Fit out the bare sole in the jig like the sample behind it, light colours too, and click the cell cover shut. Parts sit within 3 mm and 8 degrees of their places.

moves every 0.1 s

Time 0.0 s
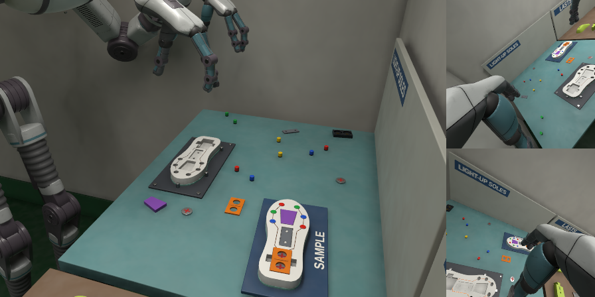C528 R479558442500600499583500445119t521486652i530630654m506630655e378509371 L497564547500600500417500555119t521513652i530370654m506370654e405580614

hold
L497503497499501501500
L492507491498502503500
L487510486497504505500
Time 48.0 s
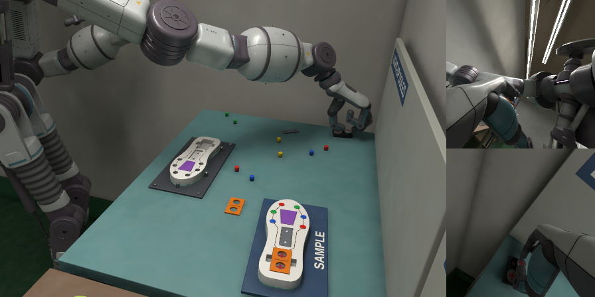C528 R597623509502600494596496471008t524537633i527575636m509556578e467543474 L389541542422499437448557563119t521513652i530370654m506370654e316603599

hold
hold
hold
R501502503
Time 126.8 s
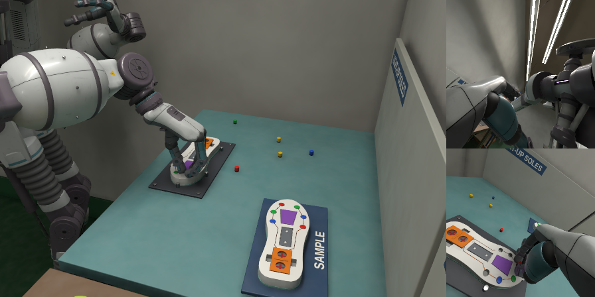C528 R478616443501600498595498470002t521546653i533569654m509567654e374544367 L389541542422499437448557563119t521513652i530370654m506370654e316603599

hold
Rt500502500i500499500
Rt499500500i500499500
Rt500499500i500501500m500501500
hold
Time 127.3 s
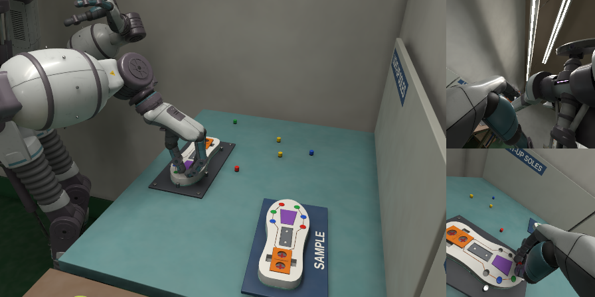C528 R478616443501600498595498470003t521545653i533569654m509568654e374544367 L389541542422499437448557563119t521513652i530370654m506370654e316603599

Rt500499500i500502500m500502500
Rt500498500i500502500m500502500
Rt500495500i500506500m500506500
Rm500507500
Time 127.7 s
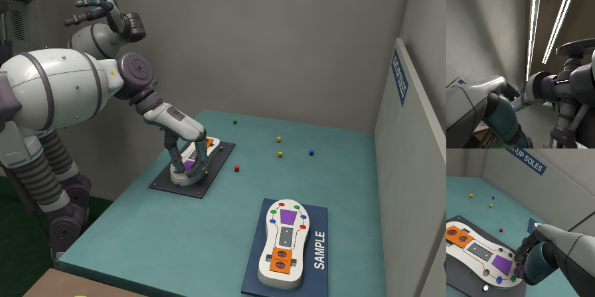C528 R478616443501600498595498470010t521542653i533573654m509572654e374544367 L389541542422499437448557563119t521513652i530370654m506370654e316603599

Rt500496500
Rm500503501
R500496500
R501490500
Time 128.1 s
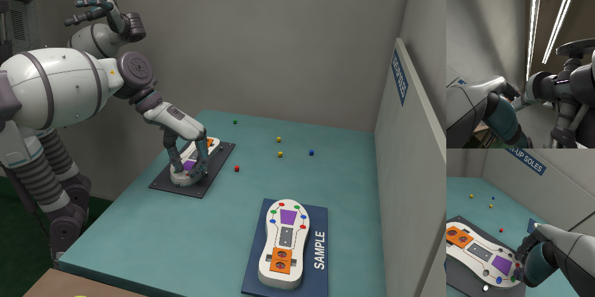C528 R478615443501600498595498470017t521539653i533576654m509577655e374543367 L389541542422499437447557563119t521513652i530370654m506370654e316603599

R505484502
R511481506t500501500
R521483510
R532489515
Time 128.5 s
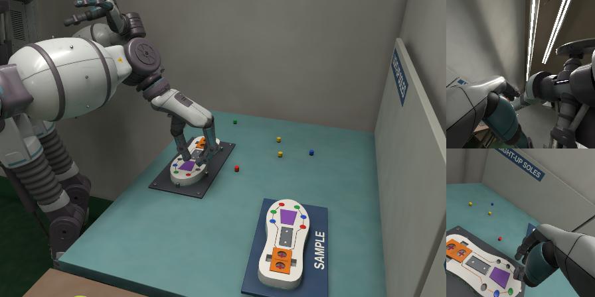C528 R484608446501600498595498470016t521540653i533576654m509576655e378545368 L389541542422499437448557563119t521513652i530370654m506370654e316603599

R539498519
R543507521
R539513520
R532516517e522524526
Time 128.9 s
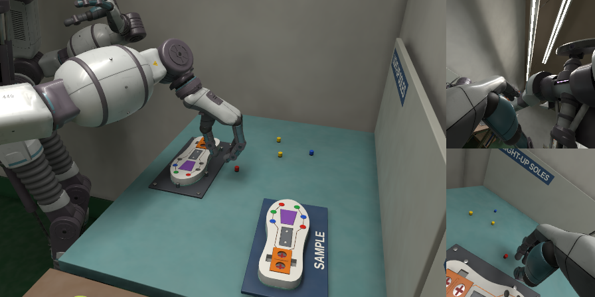C528 R500612454500600498595499470016t521540653i533576654m509576655e390559381 L389541542422499437448557563119t521513652i530370654m506370654e316603599

R524516512
R516513507
R509509504
hold
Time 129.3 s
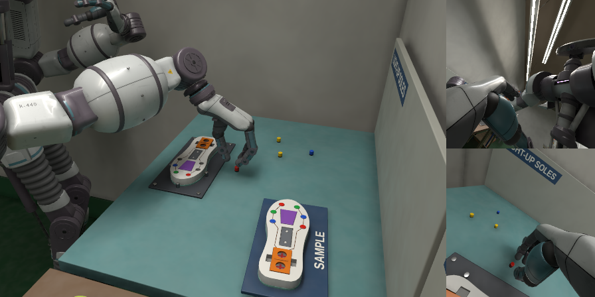C528 R507616457501600498595499470016t521540653i533576654m509576655e395565387 L389541542422499437448557563119t521513652i530370654m506370654e316603599

R501501500
hold
hold
R501502502
R503505504
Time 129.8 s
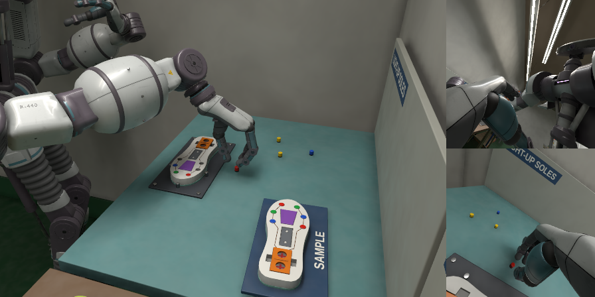C528 R507617457501600498595498470016t521540653i533576654m509576655e395565387 L389541542422499437448557563119t521513652i530370654m506370654e316603599

R504508505
R504510504
R503511502
R501510501t500501500i500499500m500498500
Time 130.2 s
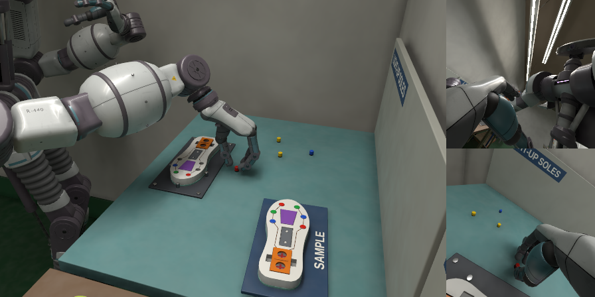C528 R508621458501600498595499470016t521540653i533576654m509576655e396567390 L389541542422499437447557563119t521513652i530370654m506370654e316603599

R500507500i500499500m500499500
R500505500t501504499i500498500m500498499
R500503500t500502500i500498500m500498500
Ri500499500m500498500
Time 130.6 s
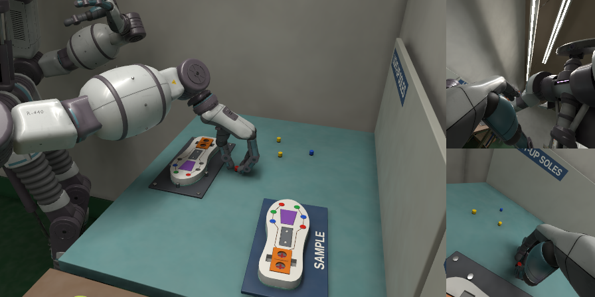C528 R508623459501600498595498470011t521543653i533574654m509574654e395568390 L389541542422499437448557563119t521513652i530370654m506370654e316603599

Rt500499500i500499500m500499500
Rt500502500i500496500m500497500
Rt500504500m500495500
Rt500503500i500495500
Rt500503500i500495500m500495500
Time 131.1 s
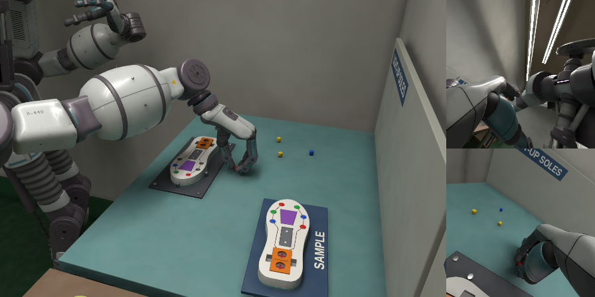C528 R508623459501600498595498470004t521545653i534570655m509569655e395568390 L389541542422499437448557563119t521513652i530370654m506370654e316603599

Rt500501500i500495500m500495500
Rt500502499i500500499m500499499
Rt501503499
Rt501506499i499499499m500499499
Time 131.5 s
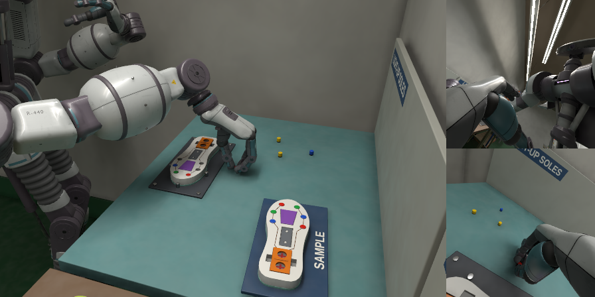C528 R508623459501600498595498470002t521545653i534569654m509568654e395568390 L389541542422499437447557563119t521513652i530370654m506370654e316603599

hold
Rt500504500i499496500
Rt500503499
R500497500
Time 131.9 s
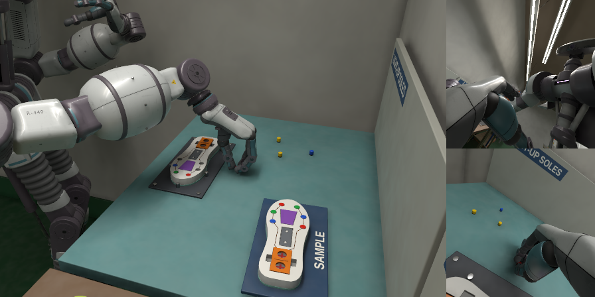C528 R508623459501600498595498470001t522547653i533568655m509567655e395568390 L389541542422499437448557563119t521513652i530370654m506370654e316603599

R500491500
R498481500
R494473500
R487471501e500488488
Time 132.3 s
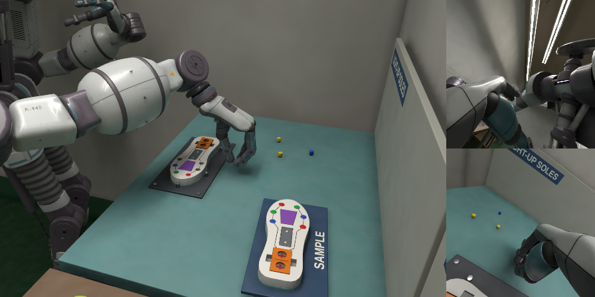C528 R507616459501600498595498470001t521546653i533568655m509567654e396566389 L389541542422499437447557563119t521513652i530370654m506370654e316603599

R477475501
R467483502t500505499i500498499
R458489503m500498499
R452498504
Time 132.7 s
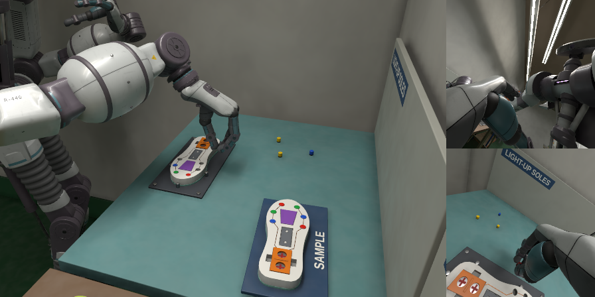C528 R495608460502600498595498470001t521546653i534568655m509567654e390562383 L389541542422499437447557563119t521513652i530370654m506370654e316603599

R450505504e474489484
R455510503i499497499
R463513502
R473514502
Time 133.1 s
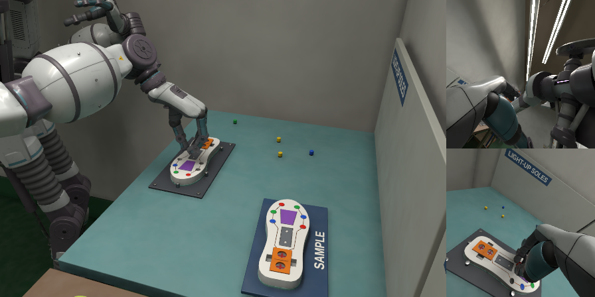C528 R476611461502600498595498470001t521546653i534568655m509567654e380558377 L389541542422499437447557563119t521513652i530370654m506370654e316603599

R482511502t501504499i500498500
R489508501
Ri500498499
Rm500499500
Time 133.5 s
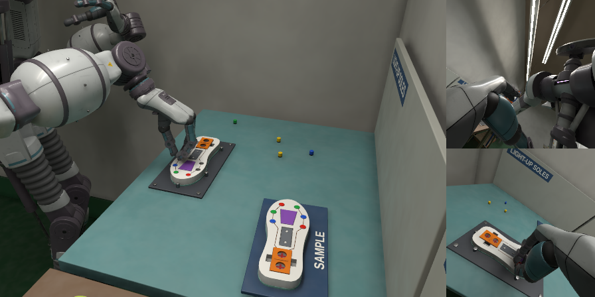C528 R471615462501600498595498470001t521546653i534568655m509567654e376558376 L389541542422499437447557563119t521513652i530370654m506370654e316603599

hold
hold
R500501500
R500503500
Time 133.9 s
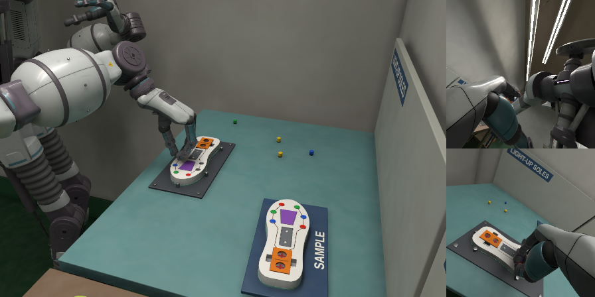C528 R471615461501600498595498470001t522547653i534568655m509567655e376558377 L389541542422499437448557563119t521513652i530370654m506370654e316603599

hold
R500503501
R500503500
R500503500
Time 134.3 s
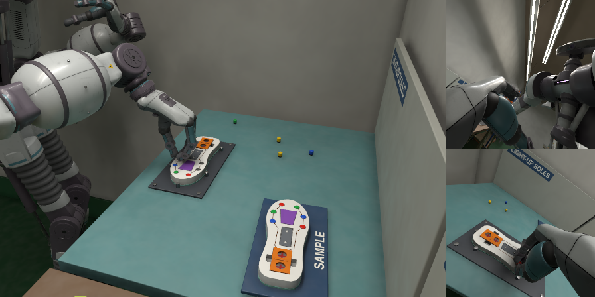C528 R471616462501600498595498470001t522547653i534568655m509567655e376559377 L389541542422499437447557563119t521513652i530370654m506370654e316603599

hold
hold
hold
Rt500503499i499499499m500499499
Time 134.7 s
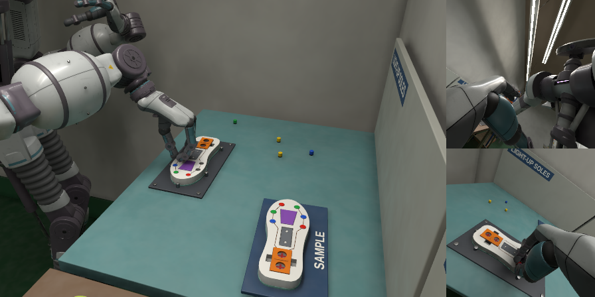C528 R471616462501600498595498470001t522547653i534568655m509567655e376559377 L389541542422499437448557563119t521513652i530370654m506370654e316603599

Rt500499500i499502500m500503500
Rt500495500i500506500m500507500
Rt500493500i500507500m500508500
Ri500507500m500507500
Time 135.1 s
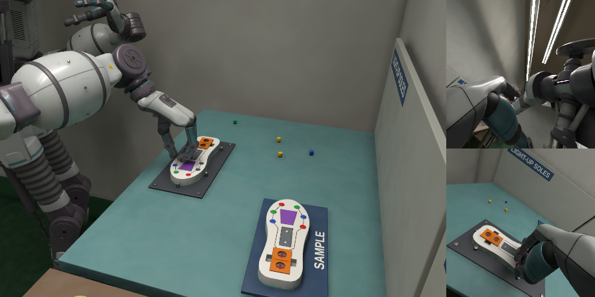C528 R471616462501600498595498470010t521543653i534573654m509573655e376559377 L389541542422499437448557563119t521513652i530370654m506370654e316603599

Rt500497500i500503500m500503500
Ri500501500
hold
R500496500
R501490500500499500500
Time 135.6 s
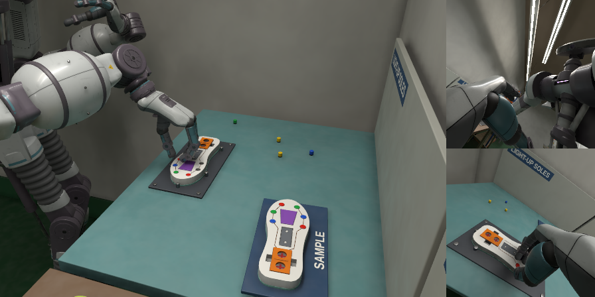C528 R471616462501600498595498470016t521540653i534576655m509576655e376559377 L389541542422499437447557563119t521513652i530370654m506370654e316603599

R506484501
R515481503500498500500
R527484506500497500500e523503507
R538489508500497500500e529508513
